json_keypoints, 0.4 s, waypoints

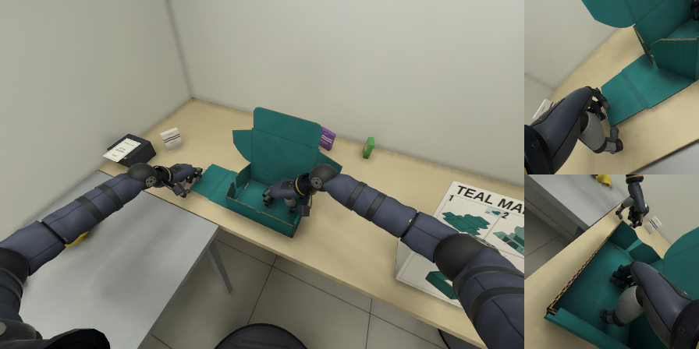R 525 -7 17, 1 0 -100, 31 95 1, 56, tips 12 11 123, 20 82 125, 4 82 125, -13 83 121, -27 85 109. L 581 307 17, 11 -6 -99, -92 37 -12, 24, tips 16 -20 107, 17 -74 107, 6 -43 74, -10 -40 65, -21 -39 59. Base. Head 6 49. Camera 123 8 644, 65 7 -75, 10 -99 0
{"right": {"points": [523.7, -8.0, 136.7, 513.3, -43.7, 16.4, 536.7, 28.8, 17.0], "thumb": [12.0, 10.9, 123.4], "index": [19.7, 82.3, 124.9], "middle": [3.8, 81.8, 124.7], "ring": [-12.5, 83.1, 121.4], "little": [-27.4, 85.2, 109.4]}, "left": {"points": [568.5, 313.9, 136.4, 561.2, 314.9, 14.6, 601.5, 298.8, 19.9], "thumb": [16.2, -20.0, 106.5], "index": [16.5, -73.9, 106.9], "middle": [6.3, -43.5, 73.8], "ring": [-9.6, -40.2, 65.4], "little": [-21.5, -39.0, 59.1]}, "base": [0.0, 0.0, 0.000], "head": [0.105, 0.855]}

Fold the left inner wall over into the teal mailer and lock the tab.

{"right": {"points": [520.8, -11.2, 115.6, 508.8, -47.0, -4.4, 531.7, 25.2, -4.4], "thumb": [15.4, 11.3, 124.3], "index": [21.0, 82.1, 125.5], "middle": [3.9, 82.5, 125.4], "ring": [-12.5, 82.9, 121.3], "little": [-27.3, 85.4, 109.3]}, "left": {"points": [576.6, 309.5, 118.4, 566.9, 312.4, -3.6, 611.5, 294.3, 2.0], "thumb": [15.6, -16.5, 106.6], "index": [16.1, -77.0, 107.6], "middle": [6.3, -43.4, 74.7], "ring": [-9.7, -40.3, 66.5], "little": [-21.4, -39.0, 60.1]}, "head": [0.102, 0.853]}
